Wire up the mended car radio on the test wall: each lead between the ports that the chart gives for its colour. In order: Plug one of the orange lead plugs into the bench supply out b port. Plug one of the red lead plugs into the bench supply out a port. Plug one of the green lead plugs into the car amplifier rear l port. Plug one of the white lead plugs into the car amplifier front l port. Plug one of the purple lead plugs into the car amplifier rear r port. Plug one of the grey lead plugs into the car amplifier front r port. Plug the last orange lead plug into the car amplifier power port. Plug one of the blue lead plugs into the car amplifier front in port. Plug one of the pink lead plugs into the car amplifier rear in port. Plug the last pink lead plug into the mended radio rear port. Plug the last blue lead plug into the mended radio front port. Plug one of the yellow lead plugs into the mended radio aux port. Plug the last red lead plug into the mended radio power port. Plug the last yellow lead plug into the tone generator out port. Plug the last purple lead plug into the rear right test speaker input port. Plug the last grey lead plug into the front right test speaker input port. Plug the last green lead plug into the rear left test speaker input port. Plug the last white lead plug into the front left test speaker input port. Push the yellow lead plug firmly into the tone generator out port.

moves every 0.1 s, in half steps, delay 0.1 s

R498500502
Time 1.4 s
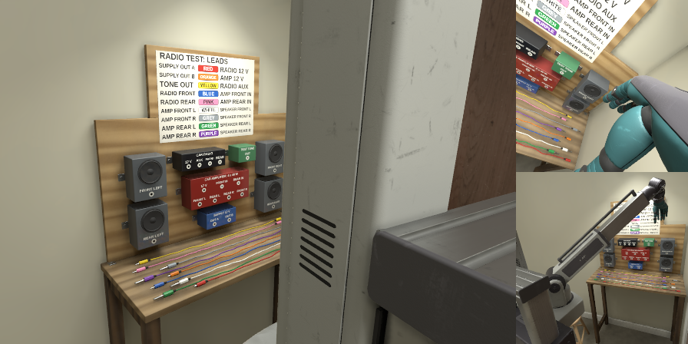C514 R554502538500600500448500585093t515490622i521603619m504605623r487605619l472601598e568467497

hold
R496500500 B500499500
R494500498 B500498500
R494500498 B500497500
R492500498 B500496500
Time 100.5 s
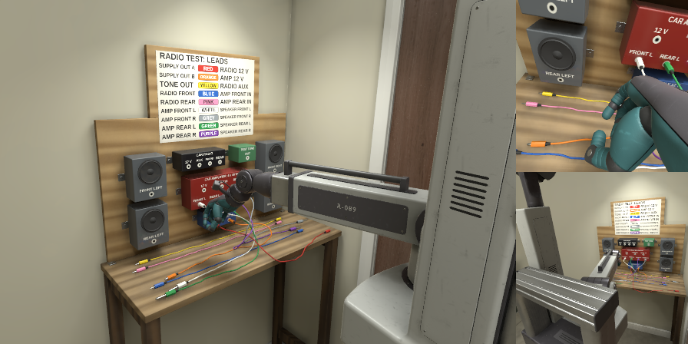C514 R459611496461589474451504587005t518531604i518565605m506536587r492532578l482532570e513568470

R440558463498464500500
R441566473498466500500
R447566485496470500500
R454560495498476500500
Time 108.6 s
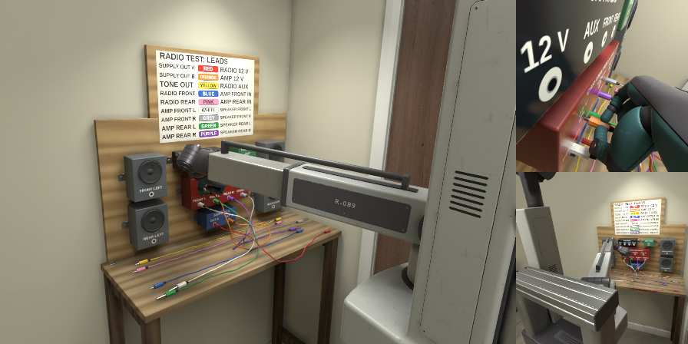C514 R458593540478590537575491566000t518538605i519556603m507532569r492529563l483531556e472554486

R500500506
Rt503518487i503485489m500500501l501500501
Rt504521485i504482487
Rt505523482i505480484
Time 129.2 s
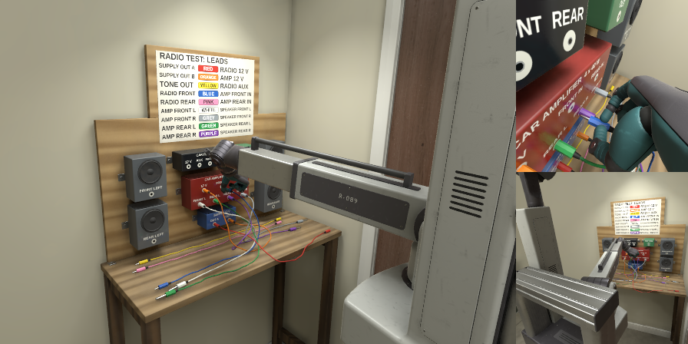C514 R476594550470591529568500573000t518538604i520557603m507532569r493528563l483531555e493553496

R498498506500502500500
R493498510500506500500
R491498514502508502500
R489498515502506502500
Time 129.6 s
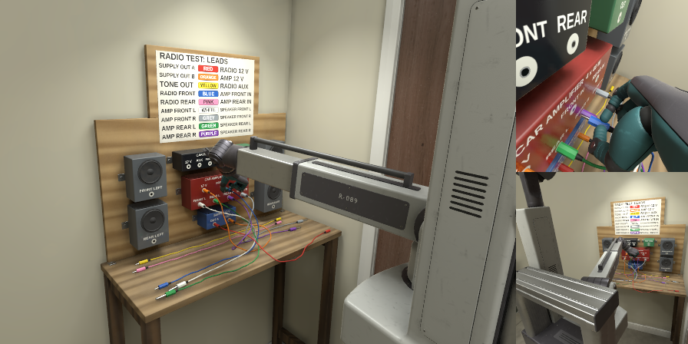C514 R475594551470591530570499571000t519538604i520557603m507533570r492529563l483531556e491553497

R491498512500504500500
R496498508
hold
hold
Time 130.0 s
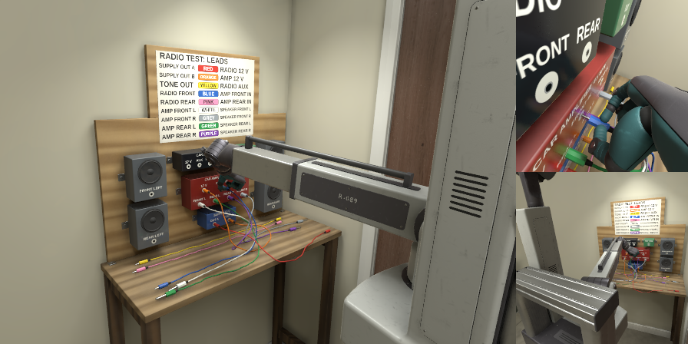C514 R473593553471590531572499569000t519538604i520557603m507533570r492529563l483531556e489552499

hold
hold
R500500504
R498498506
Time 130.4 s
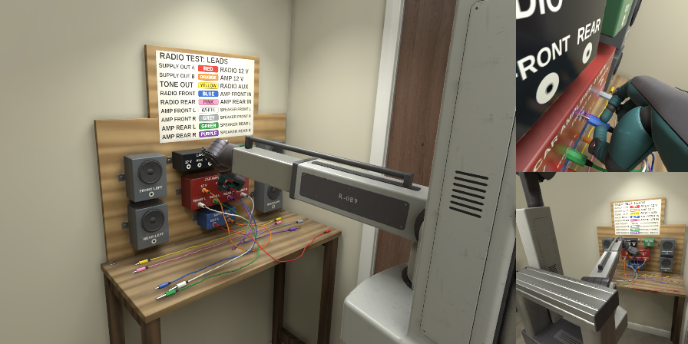C514 R473593553471590531572499569000t519538604i520557603m507533570r492529563l483531556e489552499

R493498510
R491500514t502517487i502486490l501500501
R487502517t503520485i503483488
R487502517t504522482i504481486
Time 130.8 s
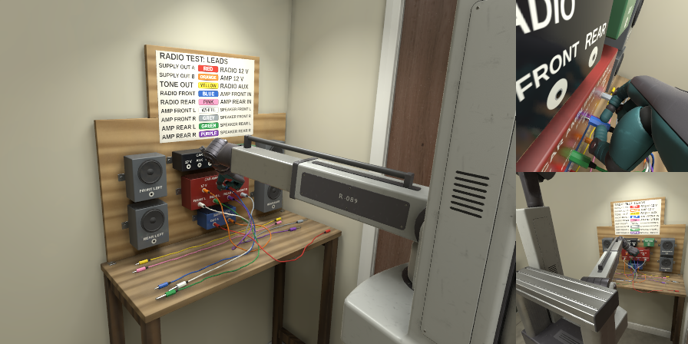C514 R472593554471590531572499569000t518538604i520557603m507533570r492529563l483531556e487552500

R487502517t506524479i505479483
R487502517t507527476i506478480
R491502516t506528475i506477479
Rt505527476i506476477
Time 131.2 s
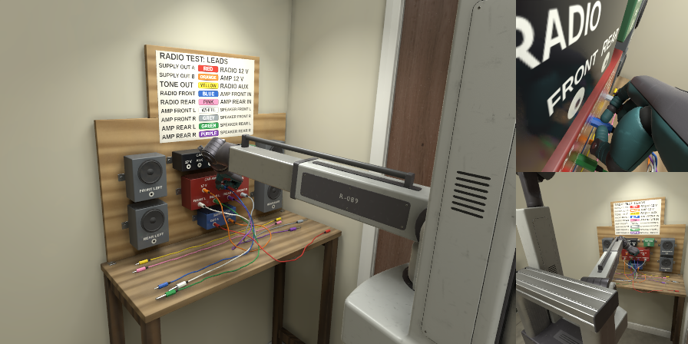C514 R470593556471590531572499569000t516538604i519557603m507533570r492529563l483531556e486552502

R493502514
hold
hold
R495502510
R498502506
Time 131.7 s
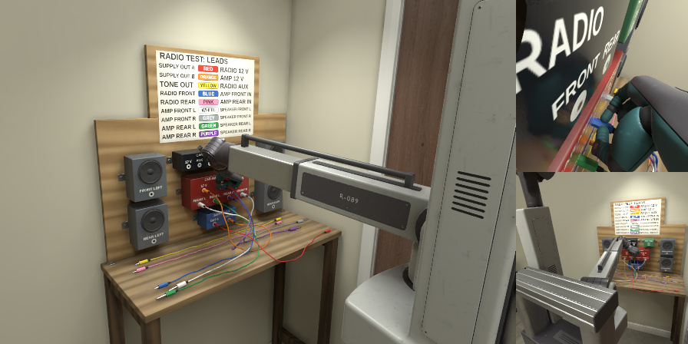C514 R470593556471590532572499569000t515538604i519557603m507533570r492529563l483531556e485552502

R500502504
R502500502t505522483i505480484r500500499
Rt501508495i501493495r500500499
Rt500499500i500501500r499500500l499500500
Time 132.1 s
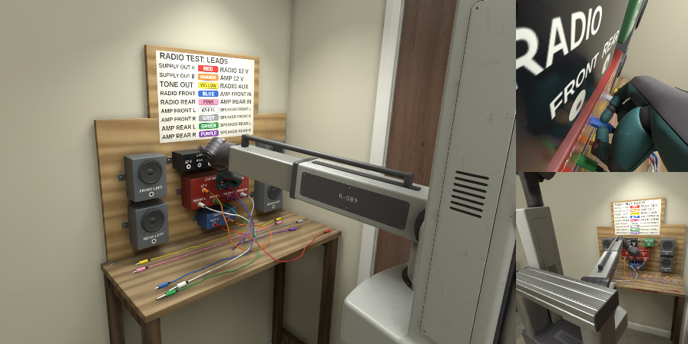C514 R470593556471590532572499569000t515538604i519557603m507533570r492529564l483531556e486552502

Rr499500500l500500499
Rt500499500i500501500r500500499l501500500
Rt500499499i500501500r501500500l501500500
R502502502t500497500i499503501
Rt500492501i499508502m500500504r500500503l500500502
Rt501492502i499508502m500501505r499499506l500500508
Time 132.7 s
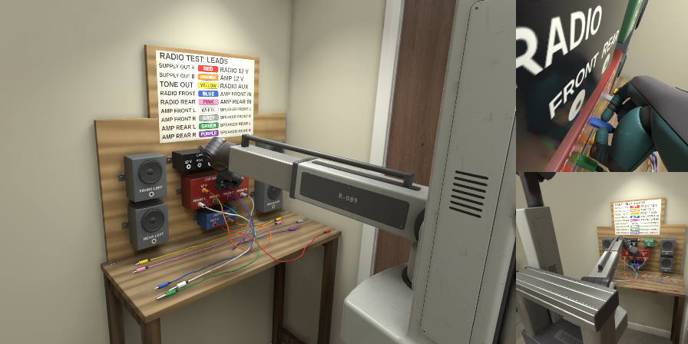C514 R470593556471590531572499569000t515535604i519560604m507533570r493529564l483531556e486552502

Rt502497500i500504501m499502511r499501509l500499509
R502498502r499501506l500500506
R504492500i500499500m499503508r500501503
R508482494m500501503r500501503l500501502
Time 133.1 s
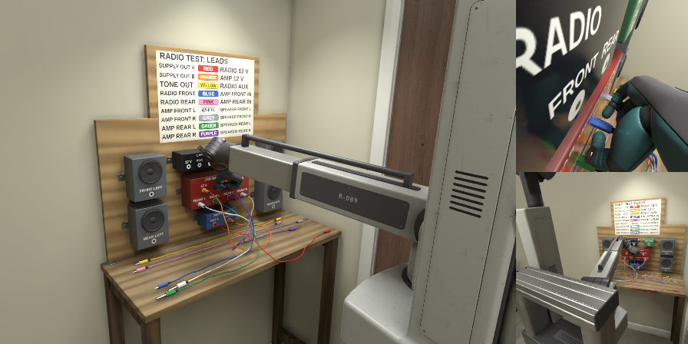C514 R470592556471590531572499569005t517530605i518566605m506534581r492529573l482530564e486552502

R517466489t500500499m500501503r500501503l500501502
R529456484498502502500m500501503r500502504l500502506
R553460483494506504500
R573472488492508504500m500501502
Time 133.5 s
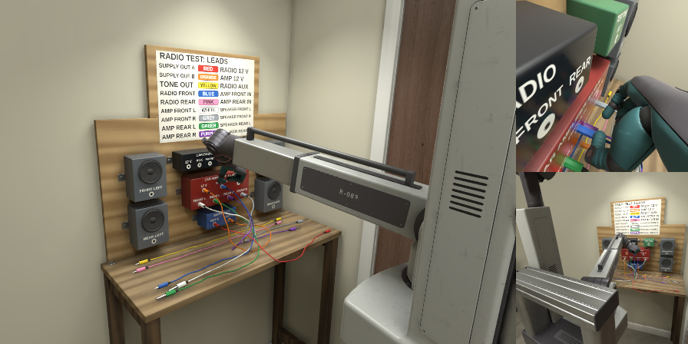C514 R475585553470590531573501568006t517530604i518565605m506536585r492531577l482532568e489546499

R584502501490510505500m500500502
R585534515488510505500l500500501
R579554526488512505500
R570564532486514507500
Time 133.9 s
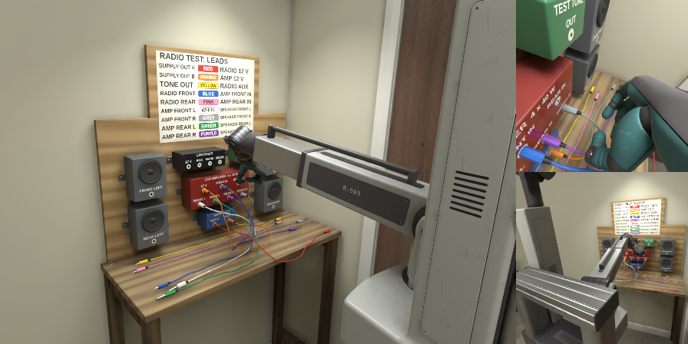C514 R495589554468591525578511561006t517530604i518565605m506536587r492532578l482532570e508546503

R564572538486514507500
R556576541486512505500
R550578543486512505500
R544580546486514507500
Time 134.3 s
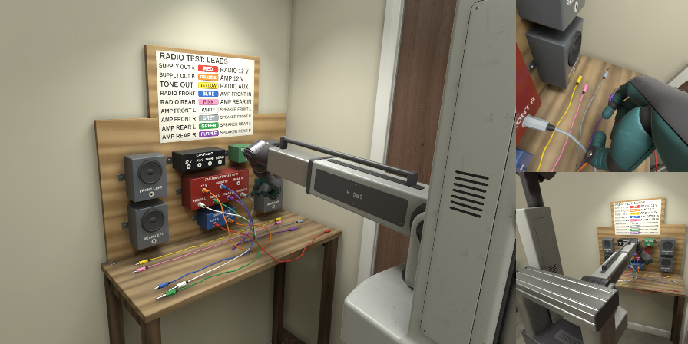C514 R508606562465592518583521551006t517530604i518565605m506536587r492532578l482532571e518557515

R535580550488514507500
R527580554488512505500
R515580557488510505500
R503578562490510505500
